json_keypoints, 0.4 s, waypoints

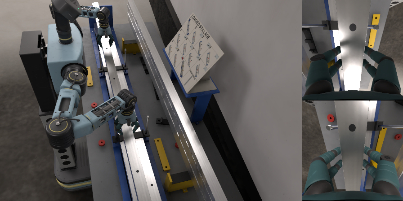R 279 -365 267, 0 0 -100, 100 1 0, 43, tips 19 -30 130, 19 30 131, -19 29 131, -19 -30 131. L 271 365 267, 0 0 -100, -100 -1 0, 43, tips 19 29 130, 19 -30 131, -19 -30 131, -19 29 131. Base. Camera 136 -1065 1265, 23 64 -74, 96 -25 8
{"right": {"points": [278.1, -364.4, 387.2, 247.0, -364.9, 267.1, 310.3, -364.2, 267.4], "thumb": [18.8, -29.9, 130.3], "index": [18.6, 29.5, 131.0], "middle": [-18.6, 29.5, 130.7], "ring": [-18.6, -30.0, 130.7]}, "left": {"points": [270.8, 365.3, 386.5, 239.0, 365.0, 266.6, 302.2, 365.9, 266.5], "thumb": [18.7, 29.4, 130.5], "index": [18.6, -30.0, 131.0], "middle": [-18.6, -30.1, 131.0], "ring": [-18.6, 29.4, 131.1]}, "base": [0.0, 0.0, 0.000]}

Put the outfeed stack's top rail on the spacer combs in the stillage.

{"right": {"points": [277.3, -365.1, 285.9, 253.3, -365.3, 165.9, 301.7, -364.8, 166.0], "thumb": [18.7, -4.3, 121.8], "index": [18.6, -8.1, 115.1], "middle": [-18.6, -8.1, 114.7], "ring": [-18.6, 7.6, 114.9]}, "left": {"points": [269.5, 364.9, 285.2, 244.9, 364.6, 165.3, 293.3, 365.3, 165.2], "thumb": [18.7, 3.8, 122.0], "index": [18.6, 7.8, 114.3], "middle": [-18.6, 7.7, 114.3], "ring": [-18.6, -8.3, 114.4]}, "base": [0.1, 0.0, 0.000]}
